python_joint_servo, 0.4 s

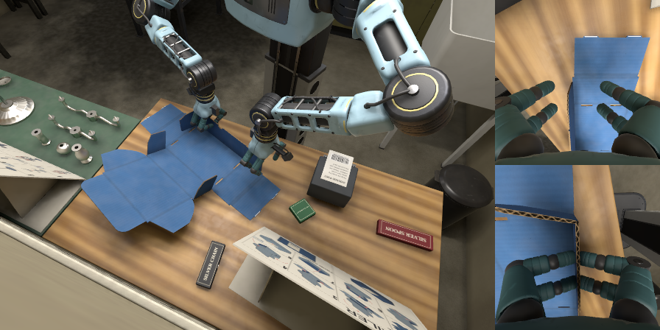R joints 38 32 -87 114 40 -85 -96, 283 -59 35, 1 0 -100, -100 1 -1, 0, tips 19 -8 105, 19 6 103, -19 6 104, -19 -7 103. L joints 81 58 -124 130 57 -62 -100, 298 201 82, 1 0 -100, 100 -1 1, 58, tips 19 37 119, 19 -37 119, -19 -37 119, -19 36 119. Torso joints 788. Base. Camera 662 478 776, -40 -37 -84, -69 73 0
right.servo_j([0.671, 0.553, -1.522, 1.982, 0.690, -1.486, -1.680])
right.gripper.move(0.000)
right.move_thumb(0.019, -0.008, 0.105)
right.move_index(0.019, 0.006, 0.103)
right.move_middle(-0.019, 0.006, 0.104)
right.move_ring(-0.019, -0.007, 0.103)
left.servo_j([1.421, 1.019, -2.166, 2.262, 0.993, -1.090, -1.739])
left.gripper.move(0.058)
left.move_thumb(0.019, 0.037, 0.119)
left.move_index(0.019, -0.037, 0.119)
left.move_middle(-0.019, -0.037, 0.119)
left.move_ring(-0.019, 0.036, 0.119)
torso.move(0.788)
base.move(0.000, 0.000, 0.000)

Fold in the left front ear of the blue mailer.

right.servo_j([0.669, 0.549, -1.525, 1.970, 0.691, -1.480, -1.686])
right.move_thumb(0.019, -0.006, 0.105)
right.move_index(0.019, -0.003, 0.097)
right.move_middle(-0.019, -0.002, 0.096)
right.move_ring(-0.019, 0.002, 0.096)
left.servo_j([1.368, 0.968, -2.170, 2.192, 0.963, -1.051, -1.725])
left.move_index(0.019, -0.038, 0.119)
left.move_ring(-0.019, 0.037, 0.120)
